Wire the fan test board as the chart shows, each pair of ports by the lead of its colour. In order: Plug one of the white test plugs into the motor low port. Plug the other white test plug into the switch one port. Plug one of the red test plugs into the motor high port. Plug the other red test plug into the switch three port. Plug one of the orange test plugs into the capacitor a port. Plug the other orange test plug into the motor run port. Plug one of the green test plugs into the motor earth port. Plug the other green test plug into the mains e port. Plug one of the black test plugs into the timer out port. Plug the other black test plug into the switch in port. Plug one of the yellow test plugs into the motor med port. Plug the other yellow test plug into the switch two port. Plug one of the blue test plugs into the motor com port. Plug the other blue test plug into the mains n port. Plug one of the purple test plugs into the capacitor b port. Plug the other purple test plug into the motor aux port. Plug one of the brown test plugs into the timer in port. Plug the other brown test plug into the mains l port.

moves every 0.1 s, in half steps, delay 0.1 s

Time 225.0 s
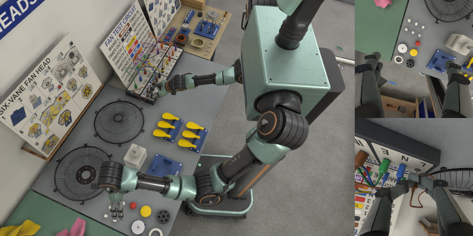C560 R474803466433570524491525404000t500494643i512497641m488514647e586730448 L457750309500600500505500600126t500575645i512426647m488426647e533716308

R504514501
R504514501
R504512501
hold
hold
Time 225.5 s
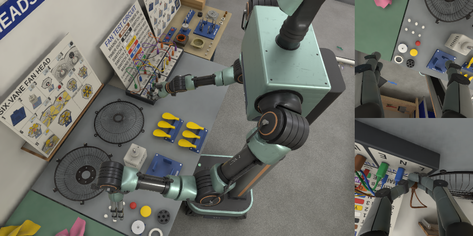C560 R474805466432569524491525404000t500494643i512497641m488513647e585730448 L457750309500600500505500600126t500575645i512426647m488426647e533716308

Rt500523487m500467481
hold
hold
R503508503
R503512503
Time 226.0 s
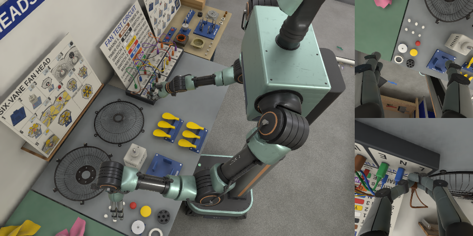C560 R474805466432569524491525404000t500493643i512497641m488513647e585730448 L457750309500600500505500600126t500575645i512426647m488426647e533716308

R505514503
R505518503
R505520503
R505522505
R505522505
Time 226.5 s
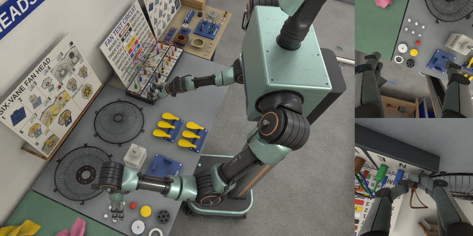C560 R474807466432569524491525404000t500493643i512497641m488513647e584730448 L457750309500600500505500600126t500575645i512426647m488426647e533716308

R509522504
Rt500527482m500472486
R507522504
hold
hold
R509512502t500524485i500488493m500474488
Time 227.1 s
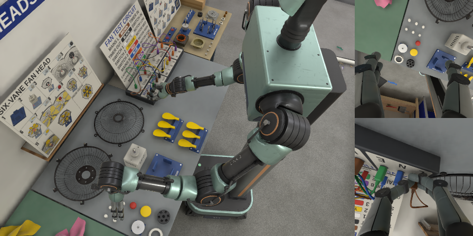C560 R474807466431568524491525404000t500494643i512497641m488514646e584730448 L457750309500600500505500600126t500575645i512426647m488426647e532716308

R509504502t500511494i500495497m500488496
R509502502t500499500i500501500m500499500
R511498502m500500499
R520486499t500499500i500501500m500501500
R530470495t500498500i500502500m500501499
